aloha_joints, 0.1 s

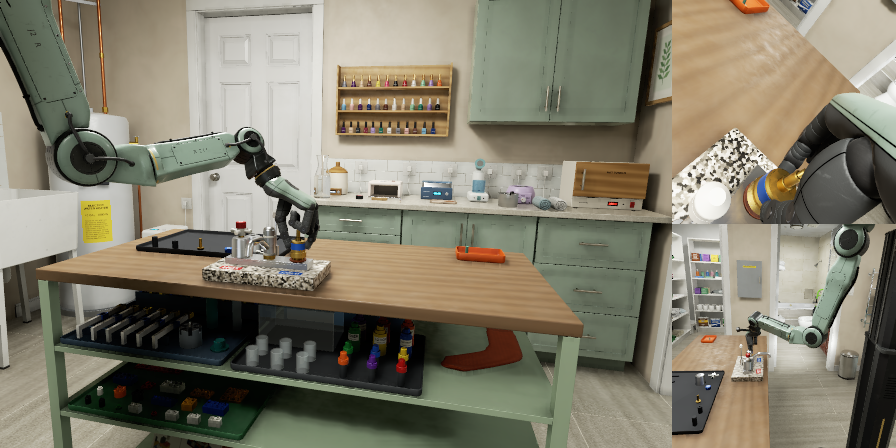R joints 22 10 91 -26 -75 45, 563 -274 917, 0 0 -100, 40 -92 0, 15, tips 20 33 148, 20 80 150, 9 54 76, -13 51 67. Torso joints 796. Base. Camera -339 -804 1143, 89 42 -17, 43 -90 2
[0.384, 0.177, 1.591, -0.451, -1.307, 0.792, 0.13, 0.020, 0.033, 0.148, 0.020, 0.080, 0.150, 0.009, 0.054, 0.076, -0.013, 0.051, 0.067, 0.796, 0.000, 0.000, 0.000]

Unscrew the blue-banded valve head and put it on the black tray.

[0.451, 0.140, 1.639, -0.280, -1.192, 0.472, 0.00, 0.023, 0.058, 0.141, 0.024, 0.055, 0.142, 0.009, 0.054, 0.076, -0.013, 0.051, 0.067, 0.797, 0.000, 0.000, 0.000]
